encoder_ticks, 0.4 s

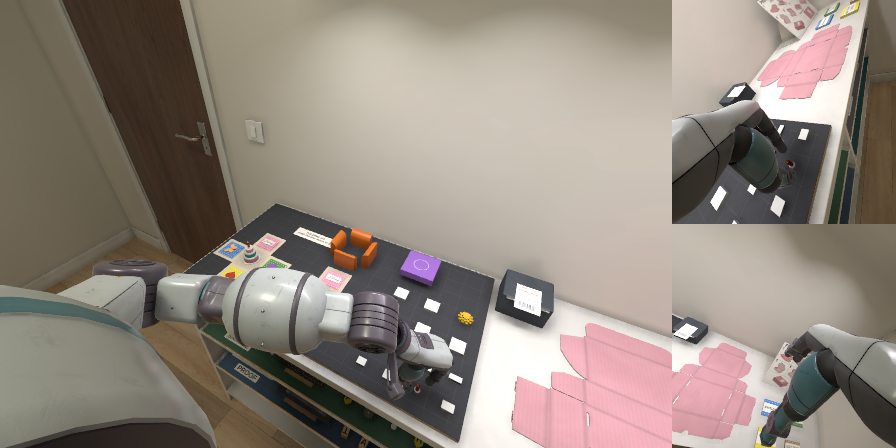R joints 80 70 -32 111 -107 94 -150, 631 -441 534, 0 0 -100, 100 0 0, 119, tips 21 -14 152, 30 130 154, 6 130 155. L joints 42 54 -57 128 33 -60 31, 503 120 59, 0 0 -100, -81 58 0, 15, tips 21 -33 153, 23 -82 155, 9 -54 93. Torso joints 533. Base. Head 39 37. Camera 140 55 723, 62 51 -60, 63 -77 0
2961,2844,1686,3306,831,3122,342,119,21,-14,152,30,130,154,6,130,155,2528,2665,1403,3504,2425,1364,2402,15,21,-33,153,23,-82,155,9,-54,93,533,0,0,2048,2496,2470

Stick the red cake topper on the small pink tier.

2961,2844,1686,3306,831,3122,342,119,21,-14,152,30,130,154,6,130,155,2517,2663,1400,3488,2418,1383,2398,7,21,-38,153,24,-75,155,9,-54,93,533,0,0,2048,2495,2470
